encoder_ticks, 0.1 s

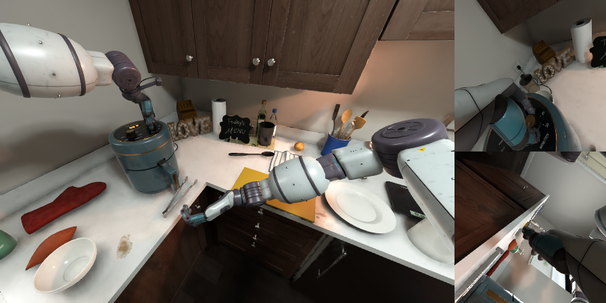R joints 100 32 -130 108 -135 -39 109, 524 143 1030, 46 89 1, -89 46 -8, 0, tips 83 118 98, 33 101 130, 7 105 137. L joints -43 130 52 95 80 -65 69, 773 351 1244, -6 -2 -100, -92 -39 6, 27, tips 22 -30 153, 30 -79 154, 6 -75 154. Torso joints 551. Base. Head 0 36. Camera 139 0 1547, 81 0 -59, 0 -100 0
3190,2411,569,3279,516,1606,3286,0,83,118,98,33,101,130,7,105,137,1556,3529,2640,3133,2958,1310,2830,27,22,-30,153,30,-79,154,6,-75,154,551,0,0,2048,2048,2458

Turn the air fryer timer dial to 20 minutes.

3191,2412,570,3279,516,1605,3286,0,83,118,98,33,101,130,6,106,137,1531,3481,2681,3118,3041,1413,2515,12,23,-52,147,29,-63,149,6,-67,151,551,0,0,2048,2048,2458
